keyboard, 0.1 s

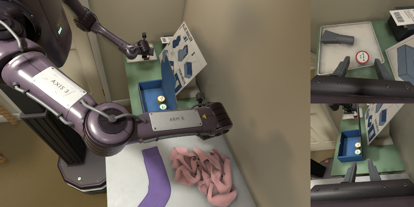R 154 615 435, -16 64 75, 98 0 20, 28. L -28 778 1024, 4 72 69, 100 0 -6, 62. Base. Camera 855, 4 80 61, 100 -5 0

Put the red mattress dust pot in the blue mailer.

L> f2 w2
